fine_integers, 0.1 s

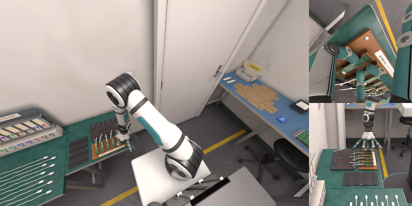R 423 263 821, 0 24 -97, 0 97 24, 24, tips 0 -20 133, 110 -35 132, 12 16 133, -12 16 133, -113 -37 129. Base. Camera 12 158 1731, 58 -26 -77, -40 -92 0
42333,26301,82065,-76,31184,3801,2412,0,-2004,13272,10965,-3535,13220,1163,1645,13291,-1173,1618,13284,-11274,-3667,12896,0,0,0

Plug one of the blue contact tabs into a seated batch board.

42355,26294,82076,-69,31183,3809,2433,0,-2018,13278,11318,-3644,12860,1164,1660,13285,-1188,1623,13279,-11237,-3699,12927,-1,1,-1
